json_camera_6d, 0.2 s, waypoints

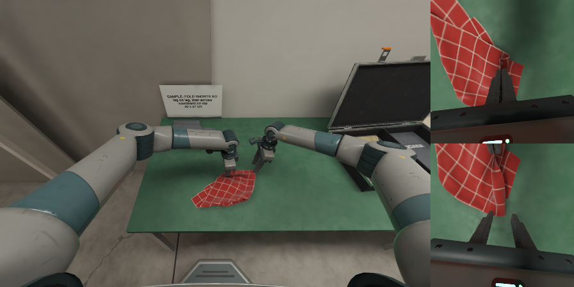R 215 124 881, -16 69 71, 1 -72 69, 43. L 65 155 861, 4 65 76, -11 -75 65, 2. Base. Head 0 49. Camera 807, 0 -66 -75
{"right": {"position": [0.215, 0.124, 0.881], "rotation": [-0.987, -0.114, -0.110, 0.006, -0.719, 0.694], "gripper": 0.043}, "left": {"position": [0.065, 0.155, 0.861], "rotation": [-0.993, 0.113, -0.042, -0.113, -0.754, 0.647], "gripper": 0.002}, "base": [0.000, 0.000, 0.000], "head": [0.000, 0.849]}

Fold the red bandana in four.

{"right": {"position": [0.202, 0.097, 0.876], "rotation": [-0.988, -0.107, -0.110, 0.000, -0.718, 0.696], "gripper": 0.048}, "left": {"position": [0.050, 0.159, 0.821], "rotation": [-0.955, 0.275, -0.109, -0.281, -0.726, 0.628], "gripper": 0.000}, "base": [0.000, 0.001, 0.000], "head": [0.000, 0.849]}
